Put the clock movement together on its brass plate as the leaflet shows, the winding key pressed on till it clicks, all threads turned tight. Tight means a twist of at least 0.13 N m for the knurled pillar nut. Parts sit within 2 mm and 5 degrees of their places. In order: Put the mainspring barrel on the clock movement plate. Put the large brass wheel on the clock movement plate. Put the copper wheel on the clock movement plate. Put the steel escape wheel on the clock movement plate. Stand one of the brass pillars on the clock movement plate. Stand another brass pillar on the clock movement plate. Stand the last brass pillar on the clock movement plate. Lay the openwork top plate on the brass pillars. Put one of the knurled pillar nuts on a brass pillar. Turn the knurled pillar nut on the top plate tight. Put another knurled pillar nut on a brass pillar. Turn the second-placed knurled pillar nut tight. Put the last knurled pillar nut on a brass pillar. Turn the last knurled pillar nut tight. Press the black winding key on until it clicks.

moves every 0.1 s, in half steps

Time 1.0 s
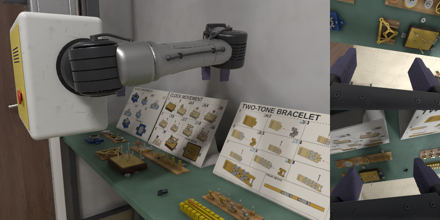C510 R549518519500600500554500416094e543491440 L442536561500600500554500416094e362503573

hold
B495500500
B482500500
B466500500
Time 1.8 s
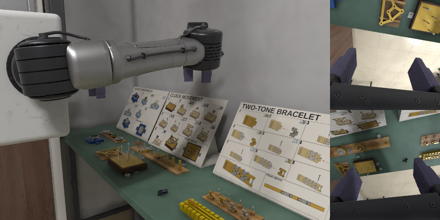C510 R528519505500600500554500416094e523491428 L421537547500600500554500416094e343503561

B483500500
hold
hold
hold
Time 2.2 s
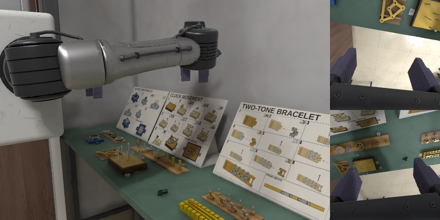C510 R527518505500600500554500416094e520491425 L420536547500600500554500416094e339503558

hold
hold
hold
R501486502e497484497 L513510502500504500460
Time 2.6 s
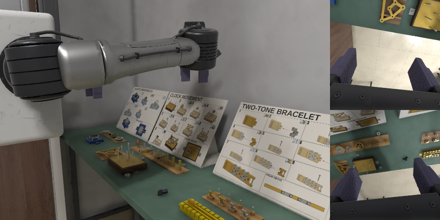C510 R527518505500600500554500416094e520491425 L420536547500600500554500416094e340503559

R500472500e494464500 L525526505500510500460
R500450500 L545546509500516500460
R500432500e486448505 L563562511500522500460
R500424500e481440506 L574572515500526500460
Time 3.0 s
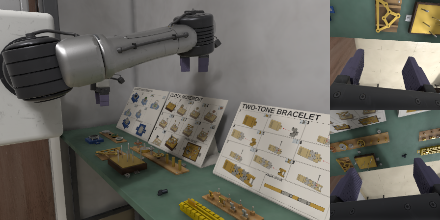C510 R526506505500600500554500416094e518482426 L430547549500600500542500409065e348508562

R500426500e478446508 L578578514500528500460
R500446500e481462509 L578580514502530499463
R500464500e486472505 L580578515502530499500
R500482500 L580578515500528500500
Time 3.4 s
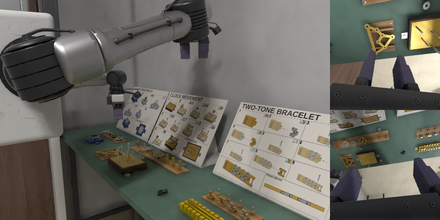C510 R527496505500600500554500416094e514473427 L447564552500600500522500402029e364519564

L580578515502528499500
L580580515502530499500
L577580515502530499500
L574574515502528499500
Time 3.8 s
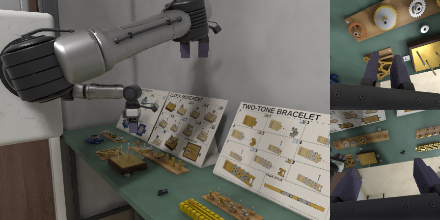C510 R527496505500600500554500416094e514472427 L462579555499600500503500400024e381529563

L568566515502524499500
L552550511500518500500
L533532508500512500500
L517516504
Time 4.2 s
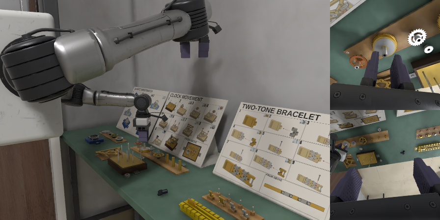C510 R527496505500600500554500416094e514472427 L473590557499600500489500401024e392535560

L504504502502502499500
L500500500
hold
L500502500
L501512502
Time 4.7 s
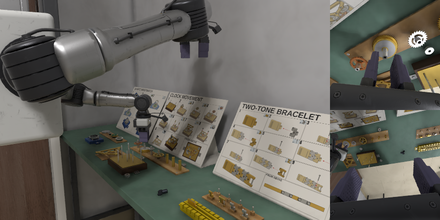C510 R527496505500600500554500416094e514472427 L474591557500600500488500401024e393535560

L503524500
L502528499
L502526499499500498476
L500516503
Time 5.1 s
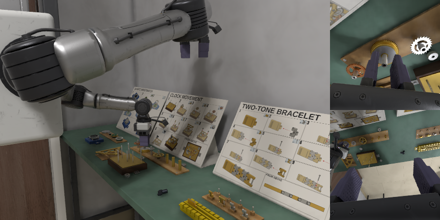C510 R527496505500600500554500416094e514472427 L474596557500600500488500401024e393537559

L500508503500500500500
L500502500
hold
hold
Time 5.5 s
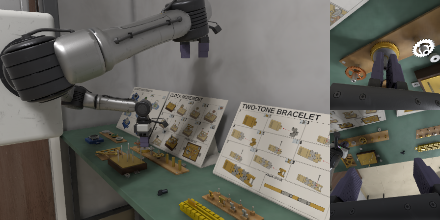C510 R527496505500600500554500416094e514472427 L474597557500600500488500401010e393538559

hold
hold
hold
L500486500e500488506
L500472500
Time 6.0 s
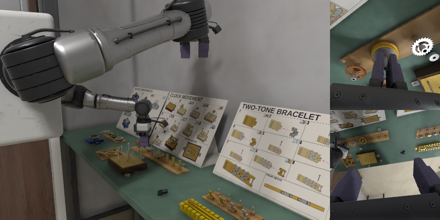C510 R527496504500600500554500416094e514473427 L474596557500600500488500401009e393537559

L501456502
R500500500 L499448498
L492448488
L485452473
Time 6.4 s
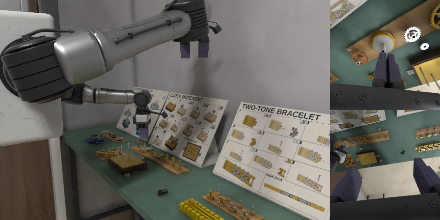C510 R527496505500600500554500416094e514473427 L473585555500600500488500401000e392533561

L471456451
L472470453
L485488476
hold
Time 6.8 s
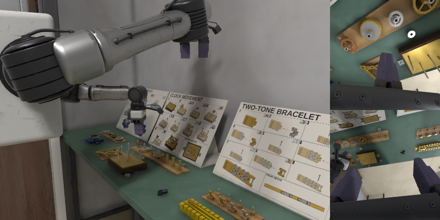C510 R527496504500600500554500416094e514473427 L469580548500600500488500401000e388531562

hold
L505510509500500500524
L510522518
L518538530
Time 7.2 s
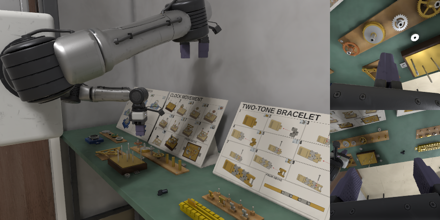C510 R527496505500600500554500416094e514473427 L470583551500600500488500401000e389532562

L523546536
L520542533
L514528522
L505514512
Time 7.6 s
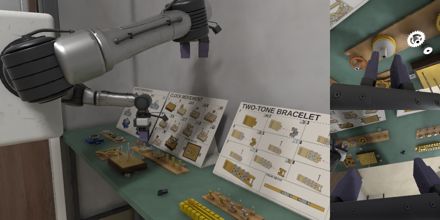C510 R527496505500600500554500416094e514473427 L474591557500600500488500401024e393535560

L501504504
hold
hold
L502512499
L500524500
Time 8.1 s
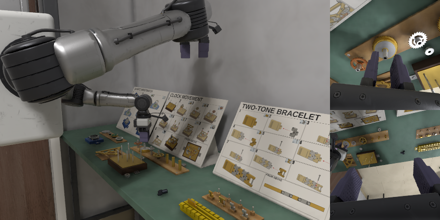C510 R527496505500600500554500416094e514473427 L474592557500600500488500401024e393535560

L500530500
L500526500500500500476
L500518500
L500508500
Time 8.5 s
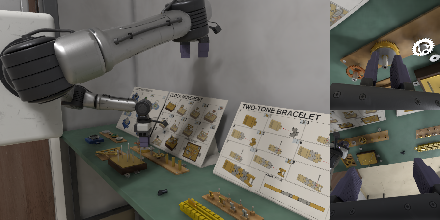C510 R527496505500600500554500416094e514473427 L474597557500600500488500401024e394538559

hold
hold
hold
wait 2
L500486500
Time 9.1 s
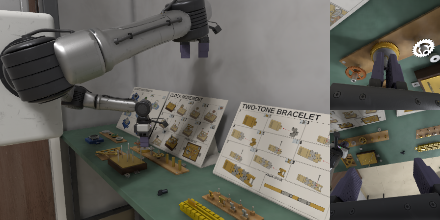C510 R527496505500600500554500416094e514473427 L474597557500600500488500401009e394538559

L500472500
L501456502
L498448501
L492448488
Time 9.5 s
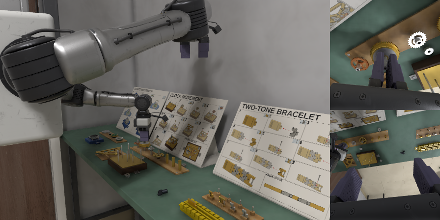C510 R527496505500600500554500416094e514473427 L474589557500600500488500401009e393535560

L485452473
L472454450
L461456431e471482509
L453462419e473484508
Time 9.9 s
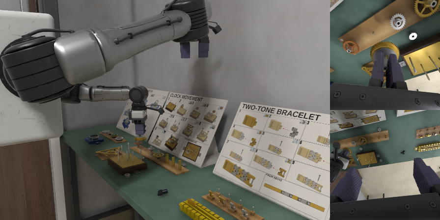C510 R527496505500600500554500416094e514473427 L470580549500600500488500401009e388531562

L452466417
L449476414
L451486413
L456496422
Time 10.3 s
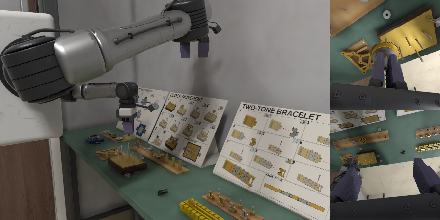C510 R527496505500600500554500416094e514473427 L458574529500600501488501401009e383531562

L466504440
L478514463
L490520482
L498516494
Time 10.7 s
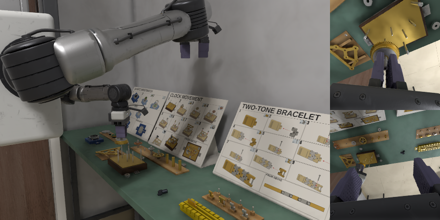C510 R527496505500600500554500416094e514473427 L453576520500600500488500401009e382533562

L500506500
hold
hold
hold
L501504502
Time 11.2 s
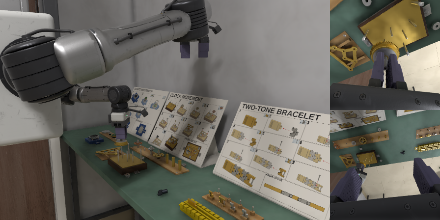C510 R527496505500600500554500416094e514473427 L453577520500600500488500401009e382533562

L501508502
L500508500
L500508500
hold
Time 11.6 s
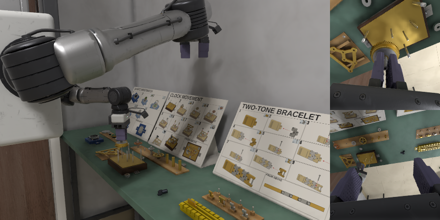C510 R527496505500600500554500416094e514473427 L453578520500600500488500401009e382534561

hold
hold
L500512500
L500528500
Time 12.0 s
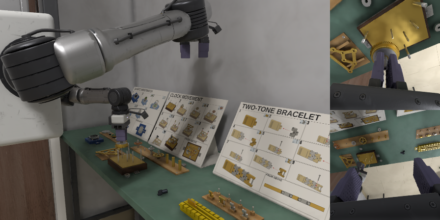C510 R527496505500600500554500416094e514473427 L453579520500600500488500401009e382534561

L500546500
L500554500
L500546500
L502532499500500500510
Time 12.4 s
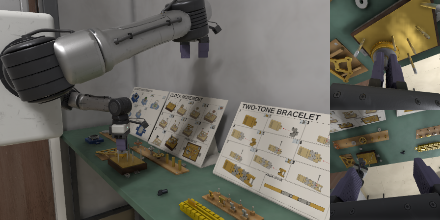C510 R527496504500600500554500416094e514473427 L453590520500600500488500401009e381539560

L500518500500500500507
L500508500
hold
hold
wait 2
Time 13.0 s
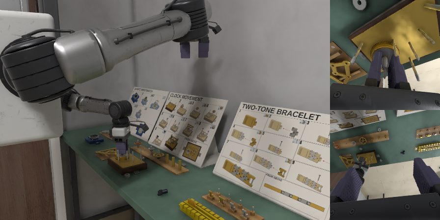C510 R527496505500600500554500416094e514473427 L453592520500600500488500401016e381540559

L500486500
L500470500
L500456500
L501452502
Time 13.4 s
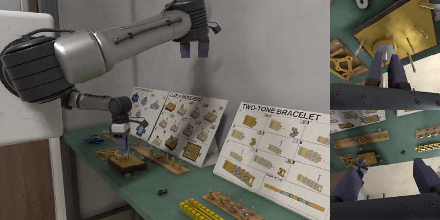C510 R527496505500600500554500416094e514473427 L453588520500600500488500401016e381538560

L511460504
L524472506500500500508e522486504
L549484510
L570496516
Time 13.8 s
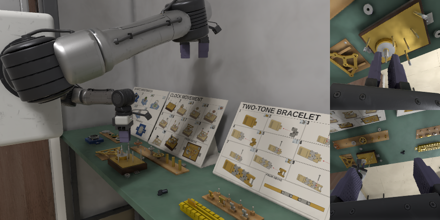C510 R526496505500600500554500416094e514473427 L458580522500600500488500401016e386535561

L585506521
L589512523
L583520523
L577528521
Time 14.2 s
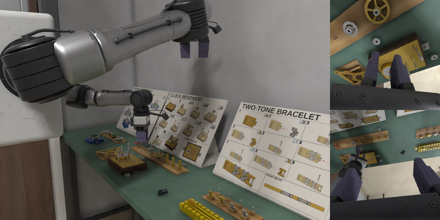C510 R527496505500600500554500416094e514473427 L476583526500600500488500401024e401537557

L570532519
L564534516
L547530512
L531520508
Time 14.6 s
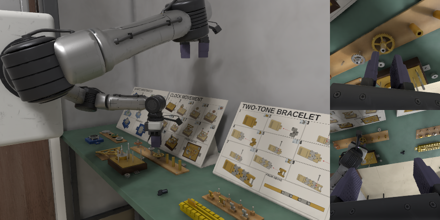C510 R527496505500600500554500416094e514473427 L490589530500600500488500401024e411540552

L514510507
L504504502
hold
hold
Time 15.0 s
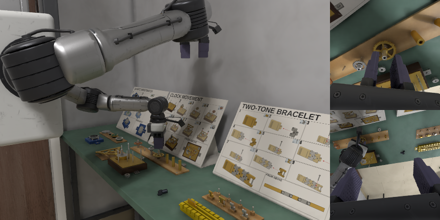C510 R527496505500600500554500416094e514473427 L492591530500600500488500401024e413541552

L498512501
L497524503
L496530501
L500526500500500500476
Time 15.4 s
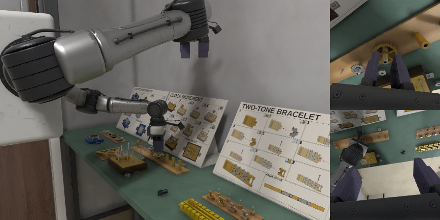C510 R527496505500600500554500416094e514473427 L491595531500600500488500401024e412542551

L502518499
L500508500
hold
hold
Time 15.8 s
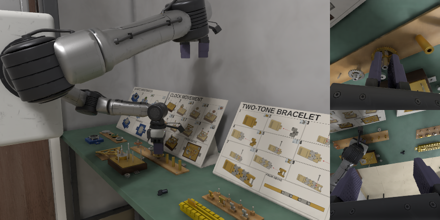C510 R527496505500600500554500416094e514473427 L491597531500600500488500401010e412543550

hold
hold
hold
hold
L500486500
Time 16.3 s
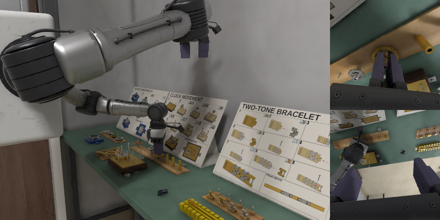C510 R527496505500600500554500416094e514473427 L491597531500600500488500401008e412543550

L500472500e502482509
L501458502
L500450500
L488448495
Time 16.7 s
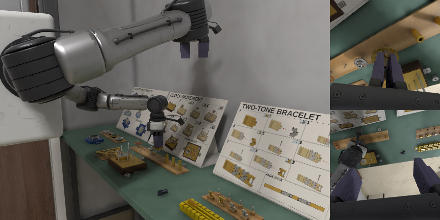C510 R527496505500600500554500416094e514473427 L491588531500600500488500401008e412539552

L473448487
L449448478
L433450471
L419458465
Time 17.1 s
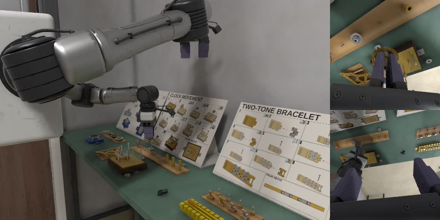C510 R527496505500600500554500416094e514473427 L481578526501600501488501401008e405536557

L413468461
L417482463
L427496468
L449514478
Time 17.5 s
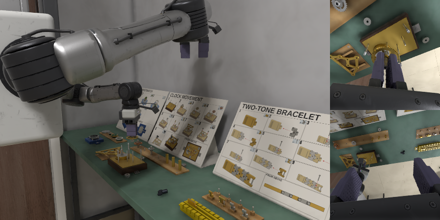C510 R527496505500600500554500416094e514473427 L464573519500600501488501401008e394535560

L471526488
L489530494e489506499
L497528497
L501522502
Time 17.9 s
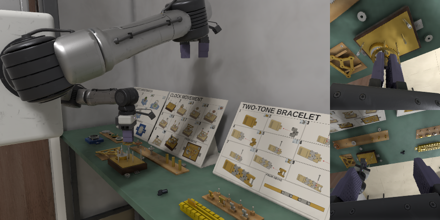C510 R527496505500600500554500416094e514473427 L461580517500600500488500401008e391536560

L500516500
L500508500
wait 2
L500500500
L500502500
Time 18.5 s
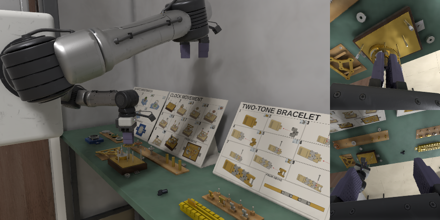C510 R527496505500600500554500416094e514473427 L461581517500600500488500401008e390537559

L500512500
L500522500
L500536500
L500544500
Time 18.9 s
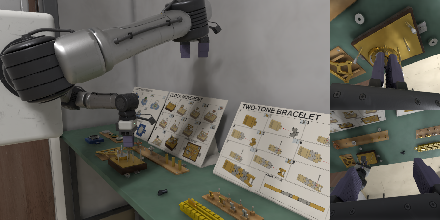C510 R527496505500600500554500416094e514473427 L461585517500600500488500401008e390539559

L500538500
L500526500500500500510
L500514500500500500507
L502506499
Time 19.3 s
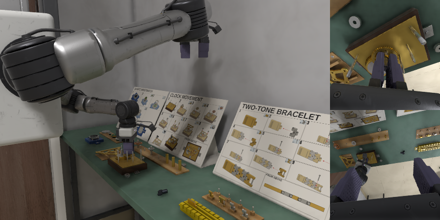C510 R527496505500600500554500416094e514473427 L460592517500600500488500401008e389542557

hold
hold
hold
hold
hold
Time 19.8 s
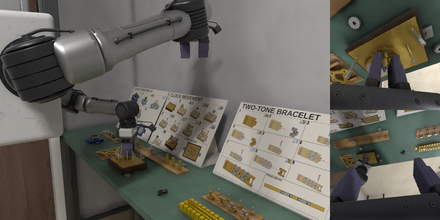C510 R527496505500600500554500416094e514473427 L461592517500600500488500401015e390542557

L500490500
L498478501
L498468501
L500464500
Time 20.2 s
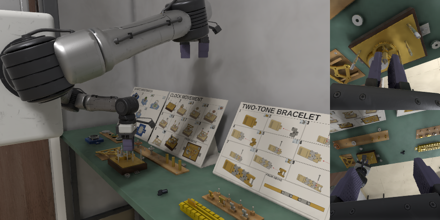C510 R527496505500600500554500416094e514473427 L460587517500600500488500401015e390540558

L501460504
L502458514500500500509
L502472538
L506490564
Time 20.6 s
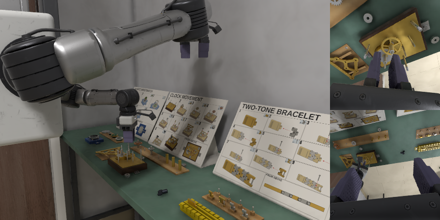C510 R527496504500600500554500416094e514473427 L461580523500600500488500401022e389536560

L508498588
L508502604
L508508607
L507514603
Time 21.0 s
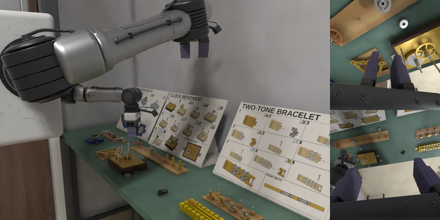C510 R527496505500600500554500416094e514473427 L463582544500600500488500401024e383532562

L508520594
L507526590e497492503
L508530586e504494502
L506530580
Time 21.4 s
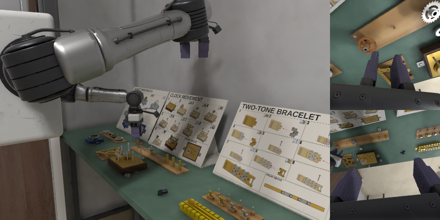C510 R527496505500600500554500416094e514473427 L464587564500600500488500401024e383531562

L504526560
L503518540
L503510519
hold
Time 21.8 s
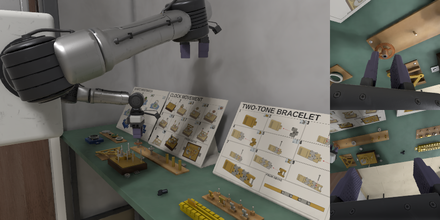C510 R527496505500600500554500416094e514473427 L465590571500600500488500401024e384532562

hold
hold
hold
L500512500
L500524500
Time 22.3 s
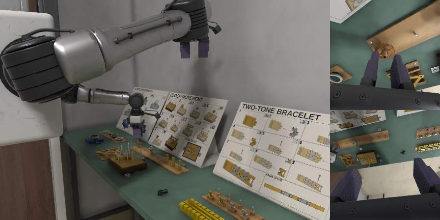C510 R527496505500600500554500416094e514473427 L465591571500600500488500401024e385532562

L500530500
L500526500500500500476
L500518500
hold
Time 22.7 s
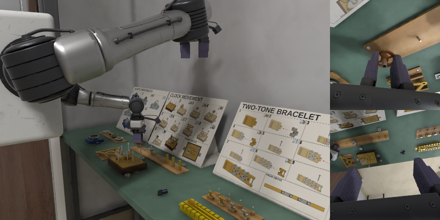C510 R527496505500600500554500416094e514473427 L465596571500600500488500401020e385534561

hold
hold
hold
hold
hold
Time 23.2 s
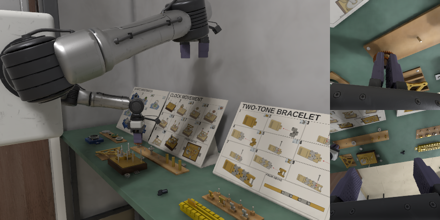C510 R527496505500600500554500416094e514473427 L465597571500600500488500401008e385534561

L500486500
L500472500
L500458500
L499452498
